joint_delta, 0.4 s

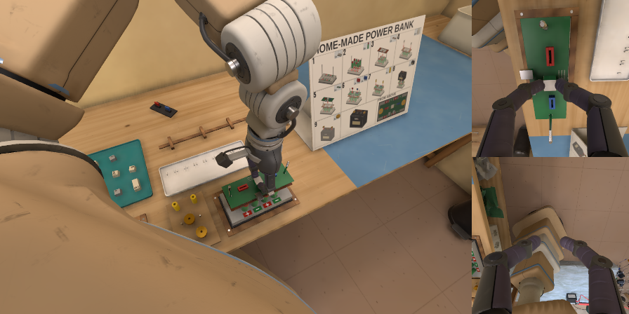R joints 146 39 -122 130 -67 33 -63, 302 -268 222, 0 0 -100, -50 -86 0, 25, tips 0 -21 146, 0 21 147. L joints 118 12 -110 126 -64 12 82, 289 123 114, 1 -1 -100, 51 86 0, 12, tips 0 14 146, 0 -15 146. Torso joints 464. Base. Head 35 56. Camera 83 40 521, 46 32 -83, 57 -82 0

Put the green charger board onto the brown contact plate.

R500500500500500500500499t500500500i500500500 L523513517504492531503508t500505500i500495501 B500500500
